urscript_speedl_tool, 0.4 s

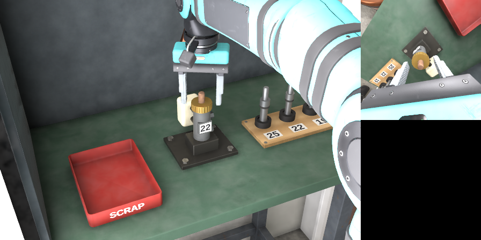R 31 490 801, 0 100 0, -99 0 12, 64. Camera 1453, -2 56 83, 100 3 0

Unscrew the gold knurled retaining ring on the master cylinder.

speedl(in_tool([0.001, 0.000, 0.006, 0.01, 0.00, 0.00]), a=5)
rq_move(107)
